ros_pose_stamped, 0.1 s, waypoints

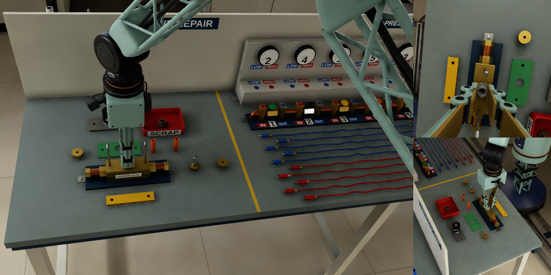R 702 536 81, 0 0 -100, 100 0 0, 20. Camera 5 567 876, 66 -23 -71, -21 -97 12
pose: {position: {x: 0.7020, y: 0.5362, z: 0.0808}, orientation: {x: 0.709, y: 0.706, z: -0.002, w: 0.001}}
gripper: {position: 0.0201}

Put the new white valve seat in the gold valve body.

pose: {position: {x: 0.7017, y: 0.5355, z: 0.0719}, orientation: {x: 0.709, y: 0.705, z: -0.001, w: 0.001}}
gripper: {position: 0.0000}
